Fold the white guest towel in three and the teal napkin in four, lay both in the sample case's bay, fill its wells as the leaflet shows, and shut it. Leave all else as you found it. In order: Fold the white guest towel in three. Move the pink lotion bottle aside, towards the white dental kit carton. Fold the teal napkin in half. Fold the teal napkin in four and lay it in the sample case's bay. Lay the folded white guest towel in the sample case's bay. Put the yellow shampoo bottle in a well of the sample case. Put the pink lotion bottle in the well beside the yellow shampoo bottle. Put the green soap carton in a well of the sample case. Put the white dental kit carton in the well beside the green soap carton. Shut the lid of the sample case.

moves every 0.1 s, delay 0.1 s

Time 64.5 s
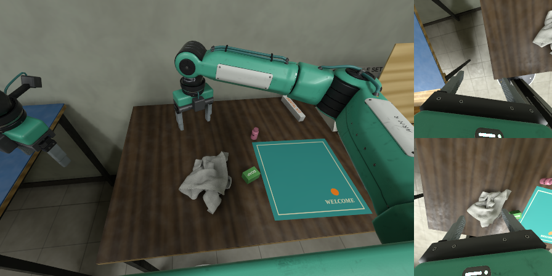C549 R495615366499600497586503551081e584566340 L411597319493599508593510465084e346534254 E494549

R521518505500482501493 L540514516503518504494
R521519505499481501500 L540514516503519504500
R521519506499481501493 L539514516503519504494e526485545
R521519506499482501500 L539514515504518504500e529487545
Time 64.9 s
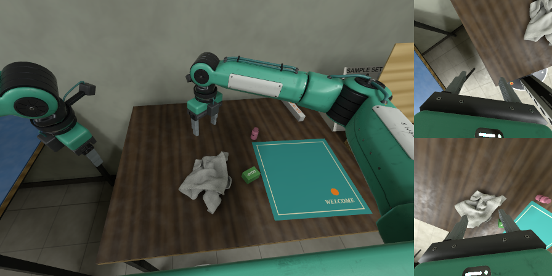C549 R504623369498600495568505573067e591571338 L428603326490598514579517441072e356527274 E494549

R520519505499482501494 L540514513504518504495e531490544
R521519505500482501500 L541514511503518504500e534493544
R521519505500482501493 L541515509503518505495e537496543
R521518506499482501500 L541515506504517506500e541498542
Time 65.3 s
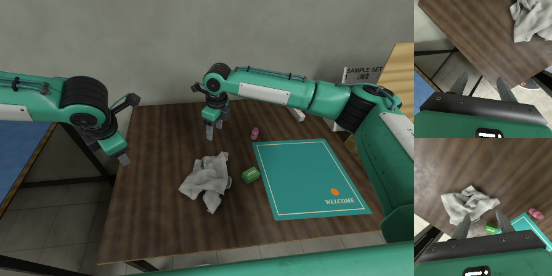C549 R513632372498600494546506589054e598574335 L445610331488597522559525424062e370523293 E494549

R520519505499482501493 L541516504504517507495e544499541
R520519505499482501500 L542516501504517507500e547500539
R520519505500482501494 L542516498504517508496e551502537
R520521505500482500500 L542516495504517509500e554503534
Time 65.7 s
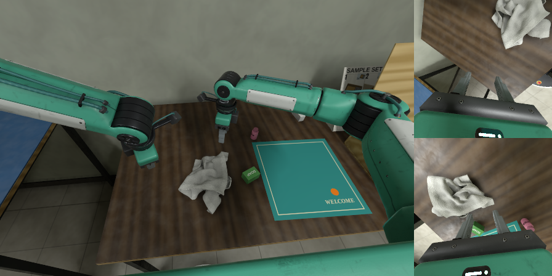C549 R521641374499600492520508598041e602577332 L463617332484594531535535413053e391522309 E494549

R517526505500484500500 L542517493504516509496e558505531
R511532503500489501500 L541517491504516509500e561506527
R505535501500495501500 L541517489505515510500
R502531499500498500500 L541516486505515510500
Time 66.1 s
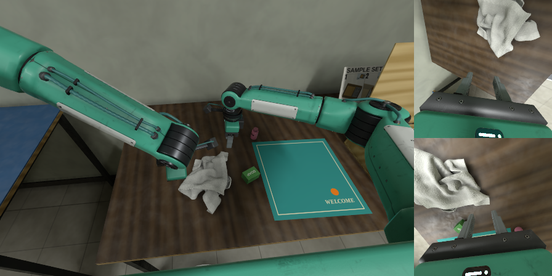C549 R526655376499600491503509600041e603583331 L481625329479589541508544410049e418524321 E494549

R500523499 L542517485505515510494
R499511499 L541517485506515510500
R499503499 L541517485506515511500
L541517486505515511500e555531504
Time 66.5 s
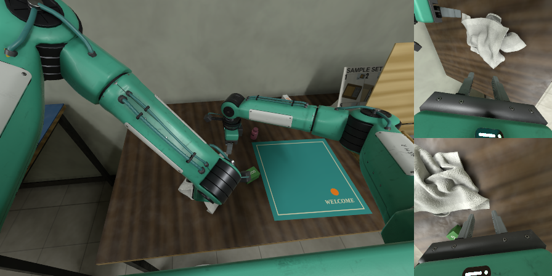C549 R526661376499600491502509600041e602586330 L497631324477582552485549414043e440529325 E494549

L540519487505515510495e539550506
L534524493504513509500e527558505
R498499499 L529529499504511509500e522554502
Re499502500 L523532505503509508500e517551499
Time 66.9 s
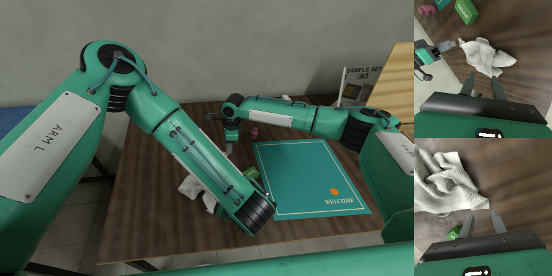C549 R526661376499600491502509600041e602586330 L515643320476574563458550424038e462553327 E494549

L518531508503508507500e508547498
L513527508503506505500e503542497
L509521506502504504500e501532497
L504511503e499519498
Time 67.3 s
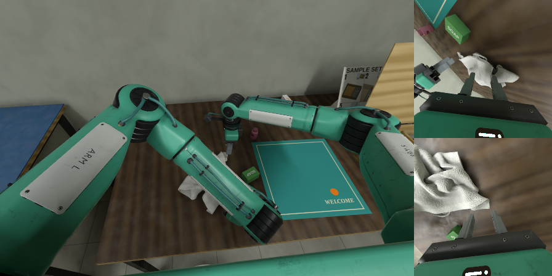C549 R526661376499600491503509600041e602586330 L521654324475570567448548430038e465568326 E494549

Le498505500
Re497498502 L499499499500501500500
L499499499
hold
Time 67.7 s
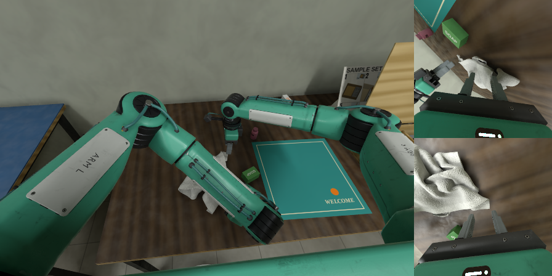C549 R526661376499600491503509600041e602586330 L521656324475569567446548431038e466572326 E494549

hold
hold
R499498499
R498498498 L498499498
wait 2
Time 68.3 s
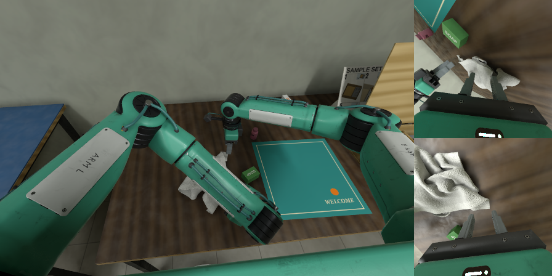C549 R526661376499600491503509600041e602586330 L521656324475570567446548431038e465572326 E494549

hold
R499506500 L496507501
R498513501500500500495 L492515503e490516500
R498518500 L491517506e487519500
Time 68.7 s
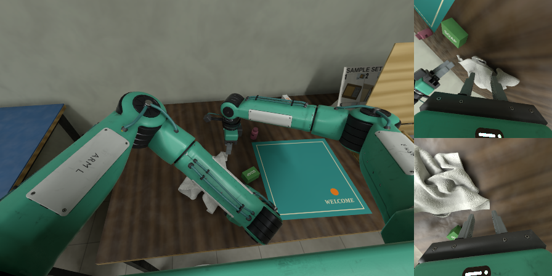C549 R526662376499600491503509600041e601586331 L521657324475569567446548431038e465573326 E494549

R498518500 L492515509e485519500
R499515500 L495512510e485519499
R499512499 L497510511e489514499
R499509499 L497507511
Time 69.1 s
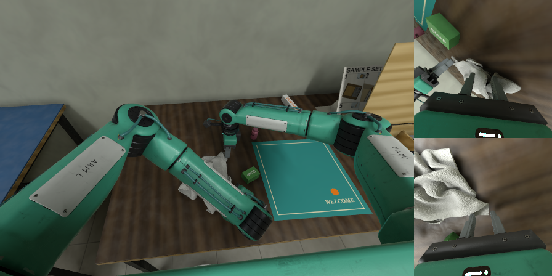C549 R526670377499600491503509600036e599590330 L518665329474569567446548430038e458582325 E494549

R499508498500500500491 L498506508500500499490
R500504499 L499502504
R500501499500500500490 L499500501500500500491
R500501498500499499500 L499499500500499500500
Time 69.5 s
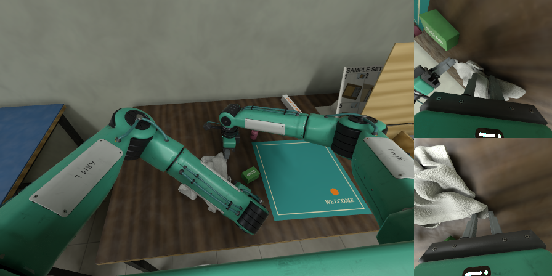C549 R525673377499600491502509600027e598591330 L517667332475570567447548430028e457583325 E494549

R500501498500499499491 L499499499500499500490
R500502498500499500500
R500501499500499500495 L499499499500499500495
hold
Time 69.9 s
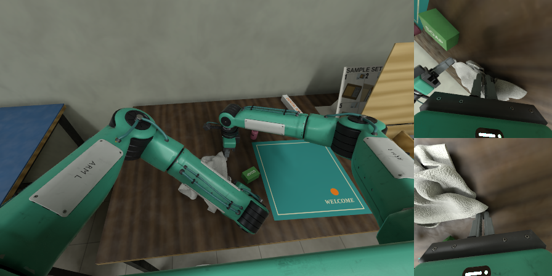C549 R525673377499600491501509600004e598592330 L517667332474570567447548430003e457583325 E494549

R500502499
hold
hold
L500500499501500500490
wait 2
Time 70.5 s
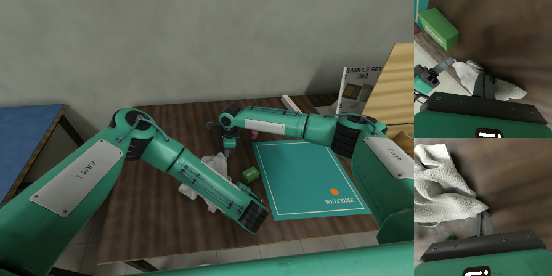C549 R525673377499600491501509600004e598592330 L517667332473569567448548429003e458583325 E494549

hold
R500491499501500500500 L497488500500500499500
R501480500 L495477502499500498500
R501467502503499501500 L492468504499500496500
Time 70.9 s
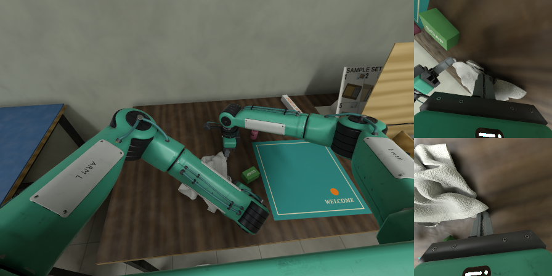C549 R526671377499600492501508600004e600590330 L516664332474570567448548429003e455580326 E494549

R500460504504499501500e510480502 L489462505500500494500
R501455506506499502500e511477502 L483458509499500492500
R501454508507498503500 L479457513499499490500
R501454509508498503500 L477457516499499489500
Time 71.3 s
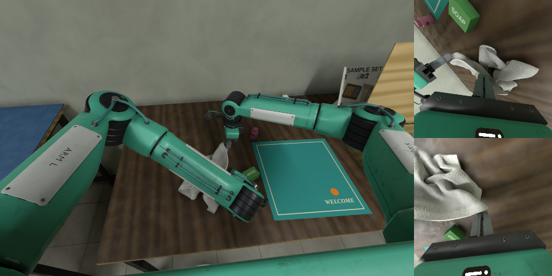C549 R526654379497600499499501600004e605581330 L511647336481573566453552429003e440568329 E494549

R501454509508498503500 L477456517498499488500e446468499
R501454509508498503500e510481499 L477456518498499488500
R500454508508498503500e509479499 L477456518499499488500
R499454509508498503500 L477457519499500488500
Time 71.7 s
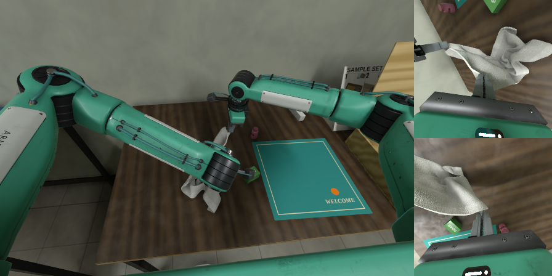C549 R527636383493599509496491600004e610574329 L503630343492576564462557427003e423557329 E494549

R498456508508498503500 L476458520498500488500
R497456509508499503500 L476458523498499489500
R496455509509499503500 L477459524498499489500
R496456508508498503500 L478459525498499488500
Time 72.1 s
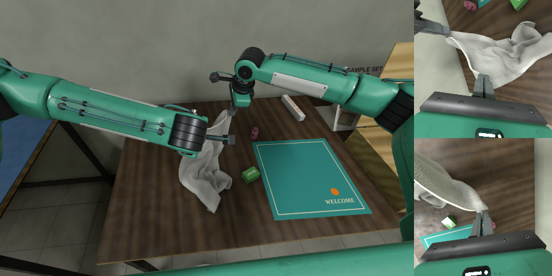C549 R526615388487597522495478597004e614565328 L492610354507578562474561425003e396547319 E494549

R495457508508498502500e500481501 L477459526498499488500
R494458508508498502500 L477460526498499489500
R494458509508498503500 L477461527499499489500
R493459509508499503500 L478462527499500490500
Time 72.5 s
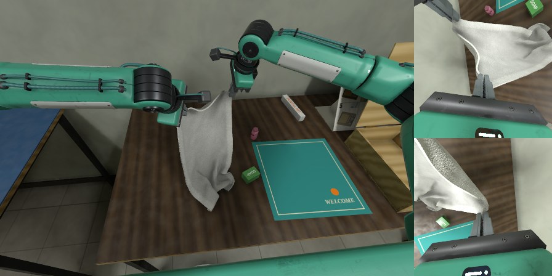C549 R525597392483593532493466594004e614558329 L482593365519578560485562423003e381544310 E494549

R492459510508499502500 L478462528498500490500e482492484
R491460510507499502500 L478463528498499491500e486493487
R490462511507499502500 L479463528499499491500e489497490
R489462512507499502500 L479465528499499492500
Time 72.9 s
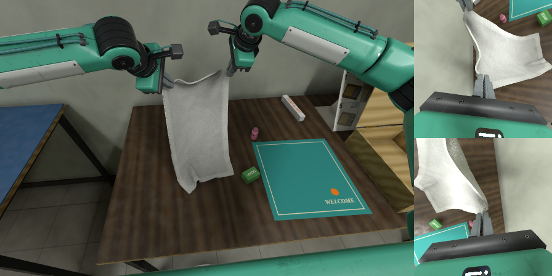C549 R522581396480589540493458590004e612553330 L473579376529576558493562422003e375541304 E494549

R488463513506499502500 L479465529499499492500
R487464513506499502500 L479466529499499492500
R486464513506499501500e482483506 L480467530498500493500
R486464514506499501500e480481506 L480467530498500494500
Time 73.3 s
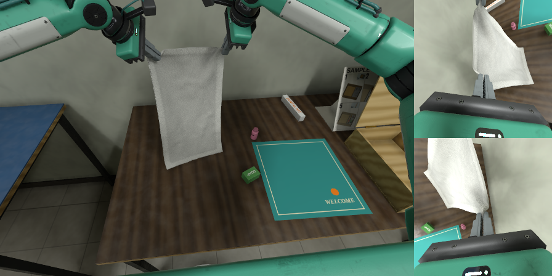C549 R516566402476585547493450586004e607547332 L464564389537574556501560420003e373541302 E494549

R486466513505499502500 L481468528499499494500
R489472510505499502500 L485474522500499495500
R493479507 L490481515500499496500
R497489503502500500500 L495489508
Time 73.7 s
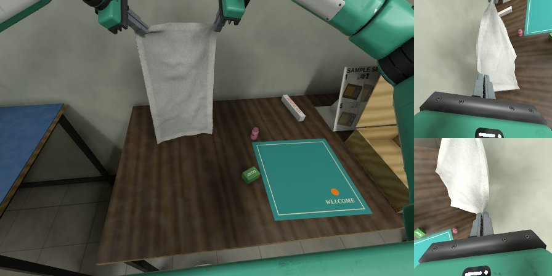C549 R510551408474581553492443582004e599539334 L455551402544571554507558419003e376539304 E494549

hold
L501499499500500500500
L501499498
hold
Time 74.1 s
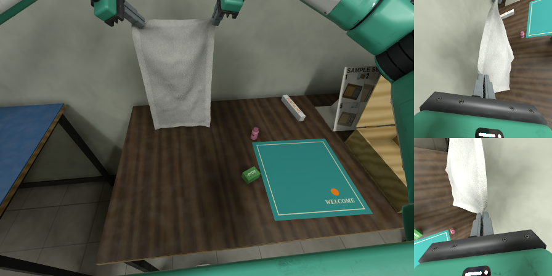C549 R510549409474580554492443582004e598539334 L454549404545571554508558419003e377539305 E494549

hold
R501499498
R502499498 L501499498
hold
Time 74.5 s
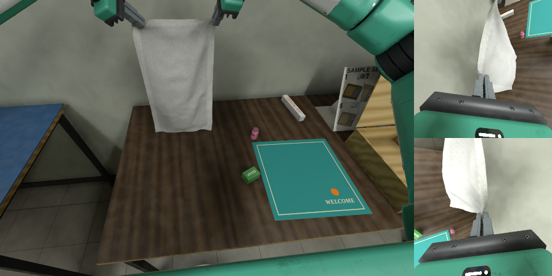C549 R510549409474580554492443582004e598539334 L455549403545571554508558419003e377539305 E494549

hold
hold
hold
hold
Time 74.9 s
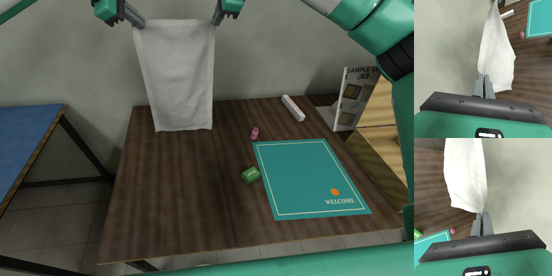C549 R510549409474580554492443582004e598539334 L455549403545571554508558419003e377539305 E494549

L501498498
hold
hold
hold
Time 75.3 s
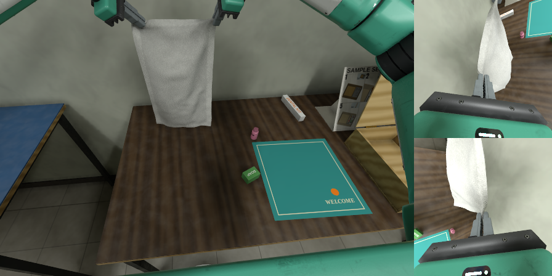C549 R510549409474580554492443582004e598539334 L455549403545571554508558419003e377539305 E494549

hold
hold
hold
hold
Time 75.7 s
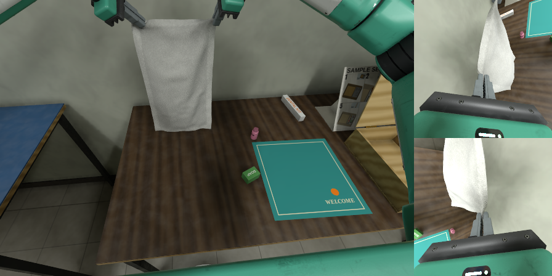C549 R510549409474580554492443582004e598539334 L455549403545571554508558419003e377539305 E494549

hold
hold
hold
hold
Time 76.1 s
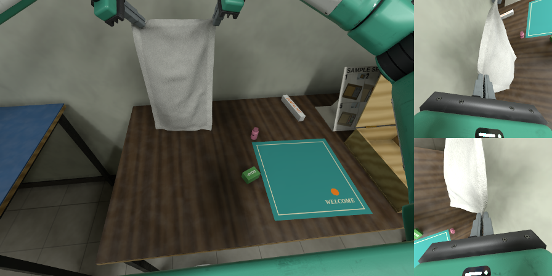C549 R510549409474580554492443582004e598539334 L455549403545571554508558419003e377539305 E494549

hold
hold
hold
hold
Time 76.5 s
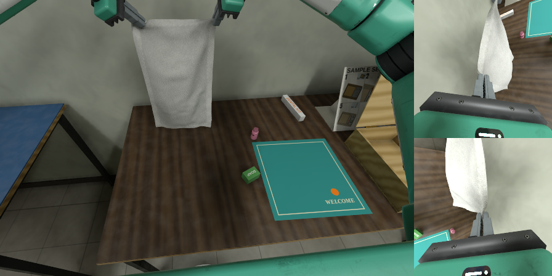C549 R510549409474580554492443582004e598539334 L455549403545571554508558419003e377539305 E494549

hold
hold
hold
hold
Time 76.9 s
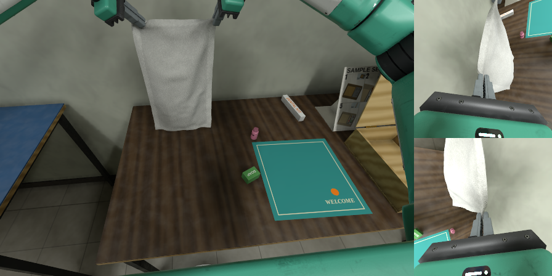C549 R510549409474580554492443582004e598539334 L455549403545571554508558419003e377539305 E494549

hold
hold
hold
hold
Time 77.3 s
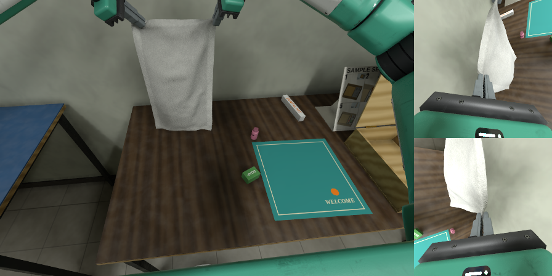C549 R510549409474580554492443582004e598539334 L455549403545571554508558419003e377539305 E494549

hold
hold
hold
hold
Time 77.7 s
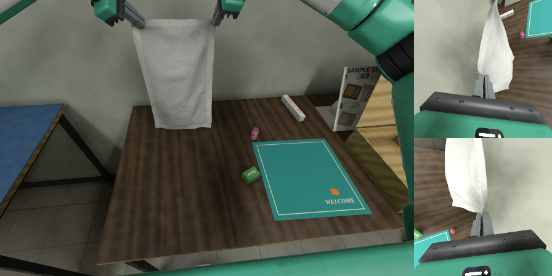C549 R510549409474580554492443582004e598539334 L455549403545571554508558419003e377539305 E494549

hold
hold
hold
hold
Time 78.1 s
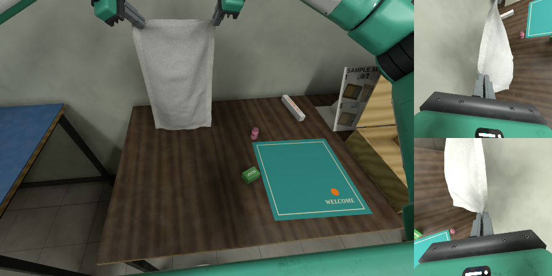C549 R510549409474580554492443582004e598539334 L455549403545571554508558419003e377539305 E494549

hold
hold
hold
hold
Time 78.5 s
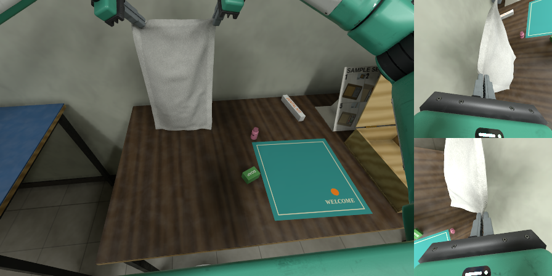C549 R510549409474580554492443582004e598539334 L455549403545571554508558419003e377539305 E494549

R500509498 L501510498e500503501
R501521497 L501521497e497507499
R501532494500500500500 L500532494499500500500
R501537489498500500500 L501537489498500499500
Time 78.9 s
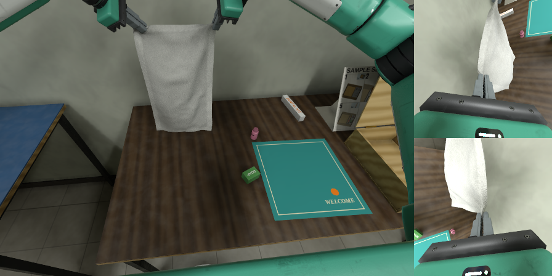C549 R510554408474580554492443581004e600541334 L455554403545571554508558419003e375540304 E494549

R503536479496500500500 L502537478496500499500
R504533469494500500500e514514496 L503533468494500499500
R504531463493500500500e514510495 L504531463492500500500
R504530462493500499500e511511496 L504530462492500500500
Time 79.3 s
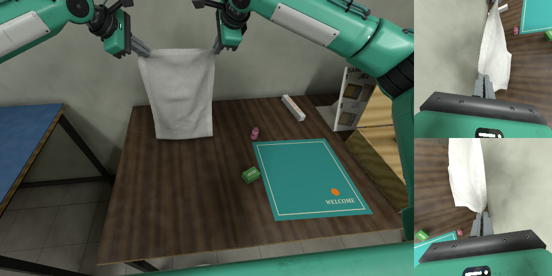C549 R511571398474584549492448585004e607549331 L456571393546574550508552415003e369548299 E494549

R505531463492499499500 L503531463492500499500
R504531464492499499500 L503532464492500499500
R504530464492500499500 L503531464492500499500e491508490
R504530463492500499500 L504530463492500499500
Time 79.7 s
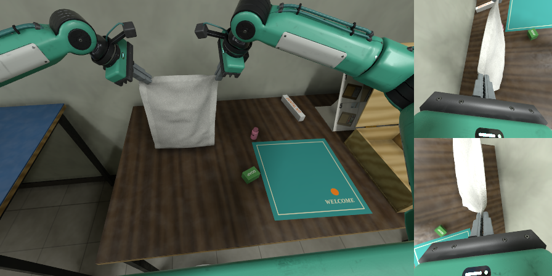C549 R512583385475588540491456590004e611554330 L457583379546578542509543410003e364552295 E494549

R505530462492500499500 L504529463492501499500
R504530463492500499500 L504530463491501499500
R504531463491500499500e506512496 L504531463491500499500
R504531463491500499500e508513495 L503531463492500500500
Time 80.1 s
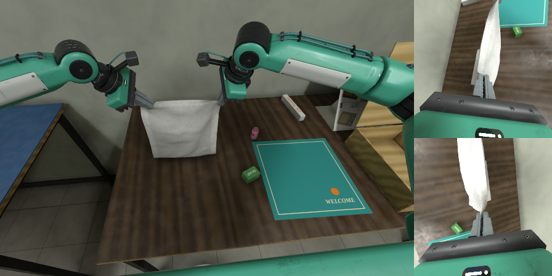C549 R514596369476592531491467594004e615560328 L459596364547582533509532406003e360555290 E494549

R504530463492500500500e506514495 L503531463492500500500
R504531463492500499500e505515496 L503531463492500499500
R505530464492500499500e506515495 L504530463492500499500
R504529464492500499500 L504530463492500499500
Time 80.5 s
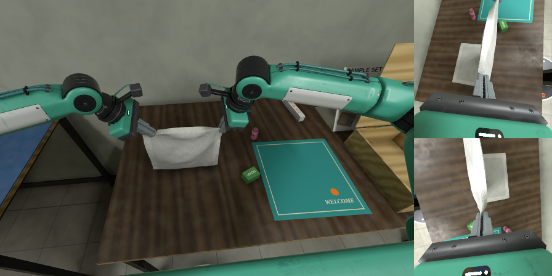C549 R515612352478596518491479597004e619567325 L460612347548585522510520403003e356562285 E494549

R504530463492500499500 L504530463492500499500
R504531463492500499500 L503531463492500500500
R504530463492500500500 L503531464492500500500
R504530463492500500500 L504531463492501499500
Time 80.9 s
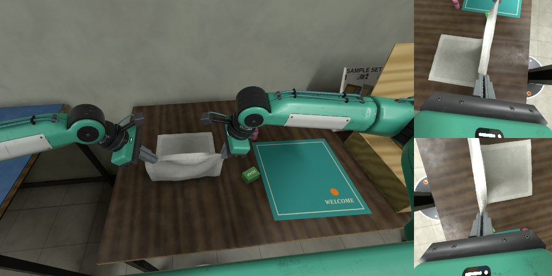C549 R517625339479597509491489599004e620573324 L461624333549586514510510401003e355566282 E494549

R504530464492499499500 L504530463492501499500
R504528465492499499500 L503529465493500499500e499511495
R503522472494500500500e500511496 L503523472494500500500
R503516480495500500500 L502516479495500500500
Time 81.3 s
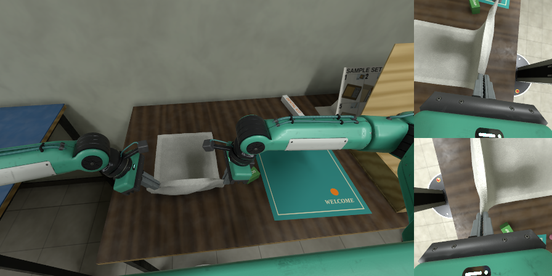C549 R518639322479598496490502600004e622582320 L463639317550586503510498400003e353573279 E494549

R502508489 L501508489
L500502496
R500499499
L501499499
